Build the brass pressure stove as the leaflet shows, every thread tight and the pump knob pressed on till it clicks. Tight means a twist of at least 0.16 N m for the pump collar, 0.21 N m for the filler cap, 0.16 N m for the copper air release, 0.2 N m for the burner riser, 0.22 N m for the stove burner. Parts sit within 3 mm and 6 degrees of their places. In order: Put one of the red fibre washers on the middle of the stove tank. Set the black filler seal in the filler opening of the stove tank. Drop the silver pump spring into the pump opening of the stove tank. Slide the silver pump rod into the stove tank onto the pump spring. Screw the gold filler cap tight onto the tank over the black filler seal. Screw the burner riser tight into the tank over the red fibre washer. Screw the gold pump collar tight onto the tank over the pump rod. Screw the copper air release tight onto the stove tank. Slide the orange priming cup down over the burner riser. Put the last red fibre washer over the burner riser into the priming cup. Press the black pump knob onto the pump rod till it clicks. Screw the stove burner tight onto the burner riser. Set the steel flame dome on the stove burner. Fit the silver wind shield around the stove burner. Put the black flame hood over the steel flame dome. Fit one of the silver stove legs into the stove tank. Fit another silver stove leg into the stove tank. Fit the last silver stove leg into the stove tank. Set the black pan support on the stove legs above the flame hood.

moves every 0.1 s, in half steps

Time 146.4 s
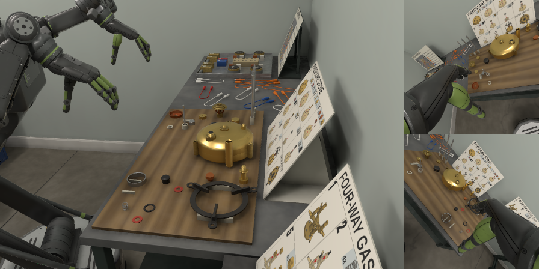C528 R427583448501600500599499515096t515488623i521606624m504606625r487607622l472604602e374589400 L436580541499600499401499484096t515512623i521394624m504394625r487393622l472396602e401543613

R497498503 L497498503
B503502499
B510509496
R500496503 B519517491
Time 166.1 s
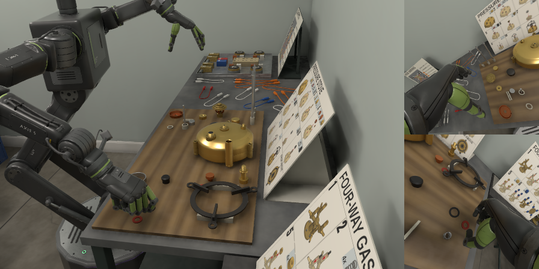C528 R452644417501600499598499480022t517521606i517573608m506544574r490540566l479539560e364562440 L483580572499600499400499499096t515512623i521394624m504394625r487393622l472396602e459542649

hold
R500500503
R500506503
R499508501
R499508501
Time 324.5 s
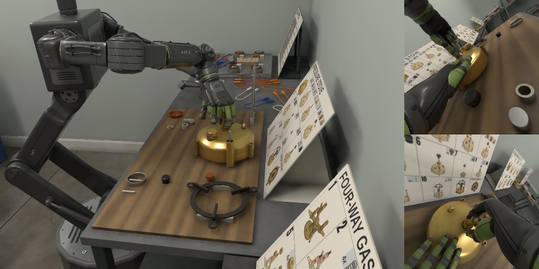C528 R513625500501600499534499406019t515529624i524563625m506563625r490542557l478541551e451558471 L504644534506593464483537591029t555396574i527357597m504346601r482356599l460377585e455601634

R500498500501610501500
R499500499500610503500e543498581 Li500503503r500500499e506490487
R499500499500608503500e536484583 Li500503504r500500499
R499498499500608500500e531494579 Li500503503r500500499
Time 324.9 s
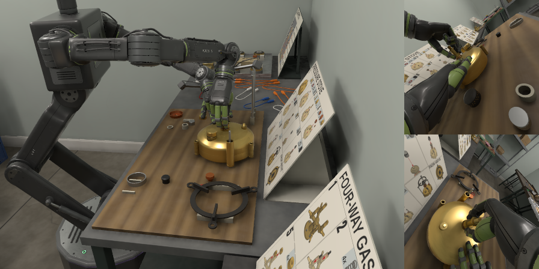C528 R514625500500600499457499410019t514529624i524563625m506563625r490542557l478541551e460558487 L504645534507593463483537591029t555396574i527357598m504346601r482356598l460377585e455601634

R500498497500608500500e527518575 Li500502502r500500499
R499498499501592501500 Lr500500498
R499498499503550500500 Li500501500r500500498
Lr500499496
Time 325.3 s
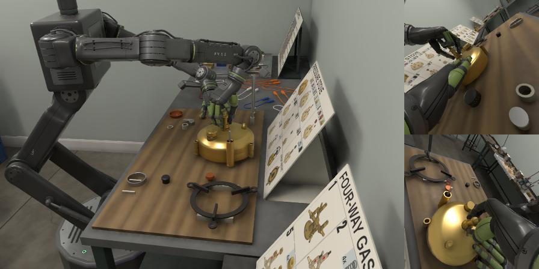C528 R514625500499600499413499451019t514529624i524563625m506563625r490542557l478541551e464562499 L504644534506593464483537591029t555396574i527357597m505346601r483356598l460377585e455601634

R499498499501502499500t504520493i498491497m500492496r500501499l500501500 Lr499498495
Rt504521493 Lm501529523r499498495
Rt504522492i498490497m500491496 Li499500501r499500500
Rt502514496i499494498m500494498 Lm501530523r500502503
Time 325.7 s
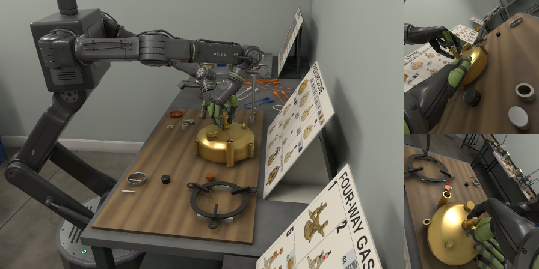C528 R514625500500600499412499452019t514529624i523564625m507564625r490543556l478542551e464562499 L504645534506593464483537591030t555396574i527356596m505345601r482353594l460377585e455601634

R499498499501494501500t500502500i500499500m500499500 Li499502503r501502504
R499500499500476500500t500498500i500502500m500501500 Lr501501503
R499500499500440500500t500496500i500504500m500504500 Li500502502r500499500
R499500499500412500500t500495500i500506500m500506500r500499502l500499501e485460454 Lr500501501
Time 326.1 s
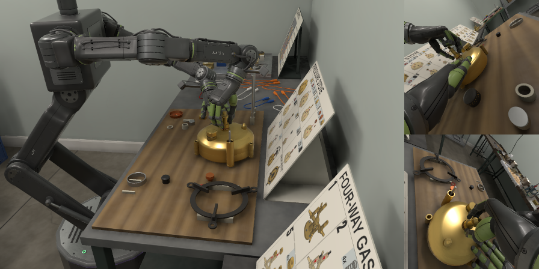C528 R514625500500600499420499441023t514527624i523565625m507565625r490543556l478542551e463560495 L504645534506593464483537591030t555396574i526356597m505346601r482354597l460377585e455601634

R500498500500402500500t500495500m500506500r500497503l501498503 Lr500500499
R499498501500402500500t501497500m500503500r500498506l501498506 Lr500501500
R499498501501402501500t501499500r500499504l500499504e470464444 Lr500501501
R499500501501402501500l500500502
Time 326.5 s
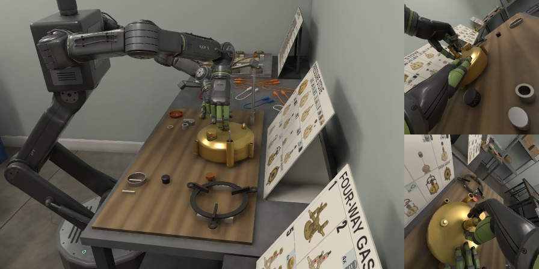C528 R514625500500600499479499402034t514522624i524571625m507571625r490540561l479540556e458551483 L504645534506593464483537591030t555396574i527357597m504346601r482355596l460377585e455601634

R500500500500400500500r500500502l500500502e460472437 Lr500500501
R499500499500402500500t500501500 Lr500501501
R497498500500402500500r500500502 Lr500501501
R499500501500402500500r500500502l501500501
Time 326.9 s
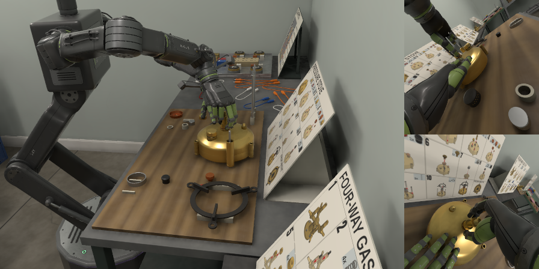C528 R513625500500600499558499419033t515523624i524571625m507571625r490540563l478540558e448547469 L504645534506593464483537591030t555396574i527357597m504346601r482355597l460377585e455601634

R500500500501402499500r500500502
R500500500503402500500r500500502l500500501
R499498499501400501500l500499501
R500498500500406500500
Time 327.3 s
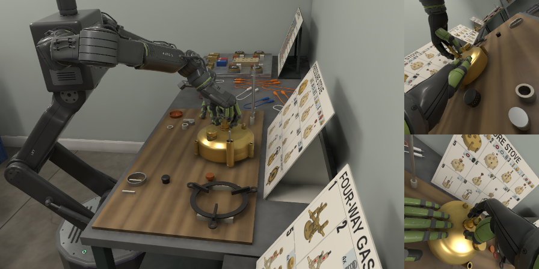C528 R512625500500600500598500480033t515523624i524571625m507571625r490540566l479539559e436550456 L504645534506593464483537591030t555396574i527357597m504346601r482355597l460377585e455601634

R501498499501422499500
R501500499503434500500 Lr500501501
R501498499500438500500 Lm500529523
R503498500501440499500e494524492 Lr500501502
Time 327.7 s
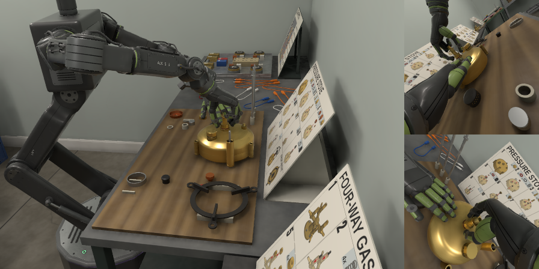C528 R512625500500600500596500527033t515523624i524571625m507571625r490540566l479539560e431552451 L504645534506593464483537591030t555396574i527357597m504346601r482355597l460377585e455601634

R501498501501440499500e497544492
R500500500500438500500e500556494 Li501501502
R500498500500432500500e513560503 Lm501530523
R500498500500422500500e525558517 Le506492484
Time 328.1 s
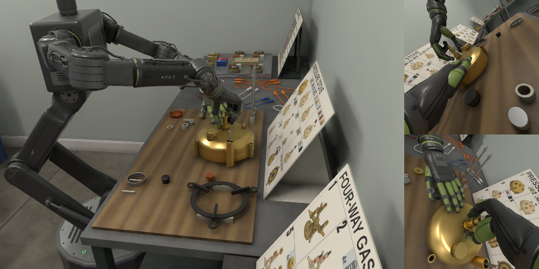C528 R513625499500600501570499572033t515523624i524571625m507571625r490540566l479539560e431562451 L504645534506593464483537591030t555396574i527356597m504346601r482355597l460377585e455601634

R499500501500432500500 Li500501501
R500500503501464499500 Li500501501
Li500502502
Li500501500
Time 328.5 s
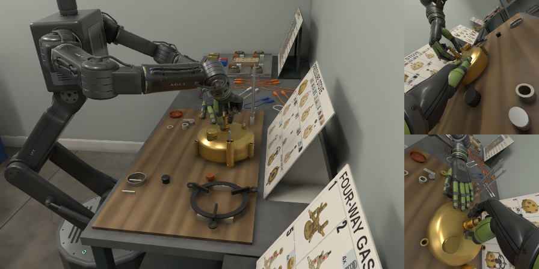C528 R513625499500600502545498589033t515523624i524571625m507571625r490540566l479539560e435568454 L504645534506593463483537591029t555396574i527357598m505346601r482355598l460377585e455602634

hold
R500498500t500511500i500490500m500490500 Lr501502501
Rt500512500i500489500m500488500 Li500500499
Rt500504500i500496500m500497500 Li500500499r501500500
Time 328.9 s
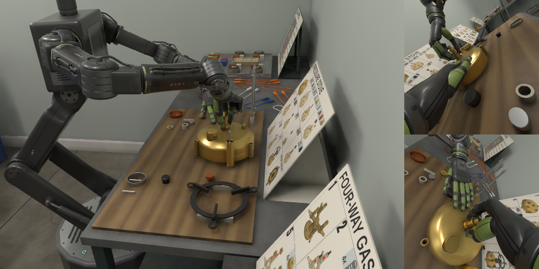C528 R513625499501600501545499589022t515528625i524564626m507564626r490540566l479539560e435568454 L504644534506593463483537591029t555396574i527357598m504346602r483356598l460377585e455602634

Rt501512496i499497498m499497497r500500499l500501499 Li500500498r500501501
Rt503525490i498491496m499491495r500500497l501500497 Li500500498m500529522r500501501
Rt504534485i498485494m499486493l501500497 Li500499497r500501500
R500498503500514500500t504531487r500500497l501500497 Li500499496r500501501
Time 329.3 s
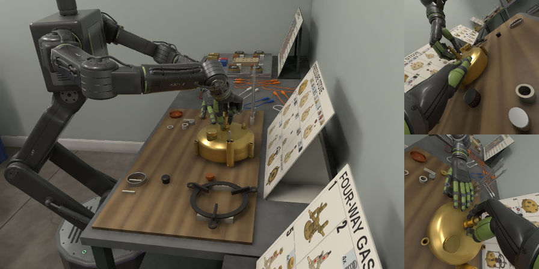C528 R513625499500600501545499589019t515531624i524565625m506564624r490540563l479539557e435568454 L504644533506593463483537591029t555396574i527357598m504347602r483356597l460377585e455602634

R500496503500544500500t504532486i497483494m499484493r500500497l501500497 Li500498495m501528522r500501502
R500498503497568500500e472474478 Li500497494
R501498501499574499500m500485494r500500497l500500498 Li500500501r500501501
R500498500500572500500l500500498 Li500500502r500501501
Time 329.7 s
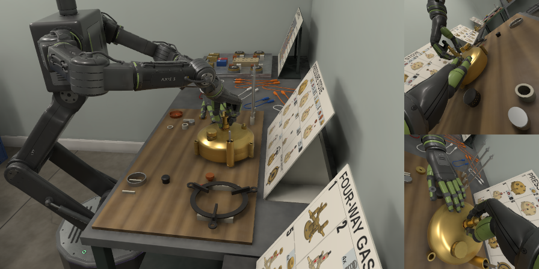C528 R512625499500600500577500563018t515531624i523564625m505563624r491540560l479539554e430563450 L504645534506593464483537591031t555396574i527354593m504346601r483355597l460377585e455602634

R501498501501570501500r499501497l500501498e493476496 Li500502504
R501498501500570500500 Li500502502
R501498501500572500500e512486508
R501498501500576500500r500501499l500501499
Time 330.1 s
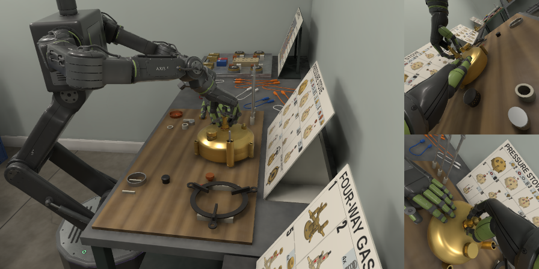C528 R512625500500600500599500517019t515531624i523564625m506564625r490541558l479540552e430560450 L504645534506593464483537591030t555396574i527356596m504346601r483355597l460377585e455601634

R501498501500584500500 Li500501501
R501498501500598500500e550492540 Li500500501
R503498500500606500500t503532486r500501499l500501499
R501498499497608500500 Li500501502
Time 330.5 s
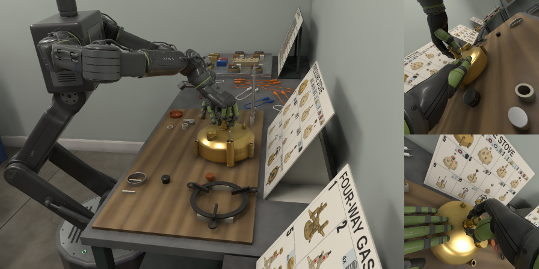C528 R513625500501600500587499450019t515531624i523564625m506564625r490542557l478541551e439559457 L504645534507593463483537591030t555396574i527356596m504346601r482355597l460377585e456602634

R501498499499610501500 Li500501501r500501502
R501498499499610501500e564508573 Li500502501
R500498497499610501500
R500498497499608501500e551510578 Lr499501501
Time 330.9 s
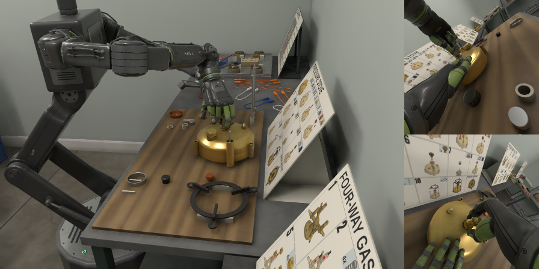C528 R514625501501600499524499403018t511530624i523563625m506564625r490542556l478542551e453561472 L504645534506593464483537592030t555396574i527357596m504346601r483355597l460377585e455601634

R497500497500610503500t508533486r499501499e546494581 Li500502502m501529523
R496500499500610503500e539480583 Lr499502501
R496498499500610500500t512533486i498486495e534484582 Lr500501500
R494498500500610500500e527506575 Li499502503r500501501
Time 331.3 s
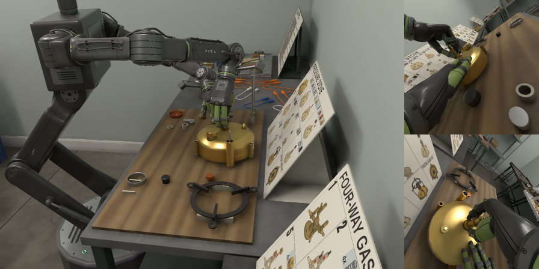C528 R515625500500600499447499415016t505532623i524562624m506564625r489543556l478542551e461558489 L504645534506593464483537591029t555396574i527357597m505346601r482356598l460377585e455601634

R497496500501582501500t517532486m499484493e516512557 Lr499500499
R500496500501536501500
Rt519530487i497484494m500488494 Li500500501r500500499
R502498494501502499500t519528488i497482493 Lr500500499
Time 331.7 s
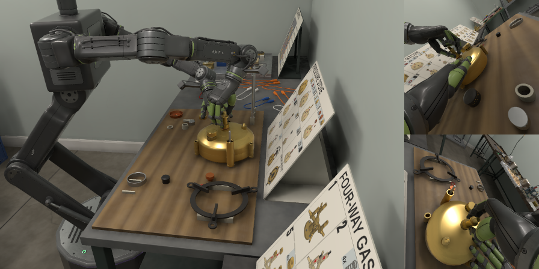C528 R514624501499600499420498440006t507541620i524564625m506559623r489543556l478542551e463560497 L504644534506593464483537591030t555396574i526357597m504346601r482356598l460377585e455601634

Rt511523490i497482494m500488494 Lr500500498
R501500499500500500500t510522491i497483494m499488495 Li501500500r500500498
Li500501501r500499496
Lm502529523r500498495
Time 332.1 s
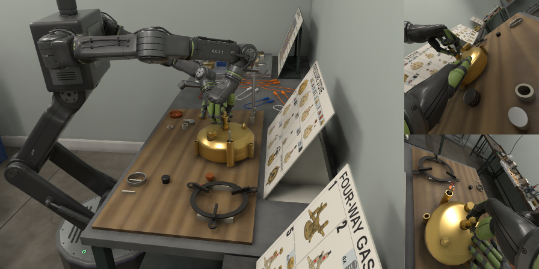C528 R513624501499600499420498440005t508541621i525563625m506558624r489543556l478542551e463560497 L504645534506593464483537591030t555396574i527356597m504346601r482355598l460377585e455601634

Li500501500r500497494
Li500501501r501500500
R500500500500500500500 Li500500499r501502504
Lr500502504
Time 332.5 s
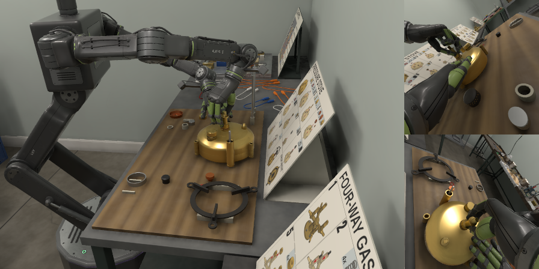C528 R513624501498600499420498441004t508541621i525563625m506557623r489543556l478542551e463560497 L504645534506593464483537591030t555396574i527357597m504346601r483354595l460377585e455601634

Lr500501502
Li499501500m501530523
R503502497t509520491i497485495m500492495r500500501 Li500500499
R505504494501498499500t508509496i498492497m500499498r500499502l501499502 Li500500498
R507506493503498497500t507492502i499502500m501509501r501498506l501498505 Li500500498
